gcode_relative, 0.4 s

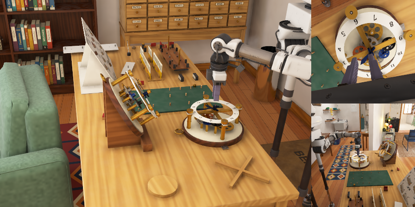R 611 155 149, 0 0 -100, 14 99 0, 25. Base. Camera 1062 1468 848, -14 -87 -48, -99 14 2

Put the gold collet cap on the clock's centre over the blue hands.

G91 G1 X-3.3 Y-92.5 Z-12.1 A0.0 B-0.1 C0.5 S24.5
